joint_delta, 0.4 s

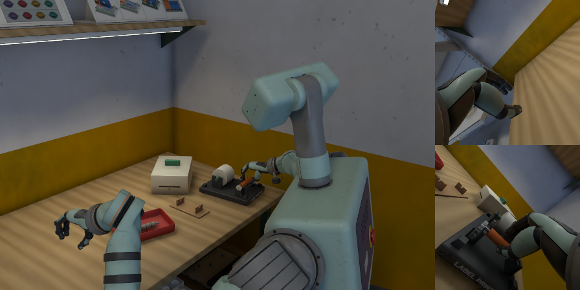R joints -8 32 46 120 76 -67 5, 404 -530 864, 47 -5 -88, 88 -10 47, 13, tips 12 26 104, 17 51 105, 3 51 105. L joints 50 26 -13 123 46 -117 73, 577 159 977, 42 0 -91, -91 -1 -42, 34, tips 13 -16 104, 18 -62 105, 4 -63 105. Torso joints 175. Base. Camera -41 738 1502, 38 -86 -35, -91 -41 1

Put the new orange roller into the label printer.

R502489497493497506484488t501517494i500489496m501493497 L500500500500500501500501t500500500i500500500m500500500 B500500500
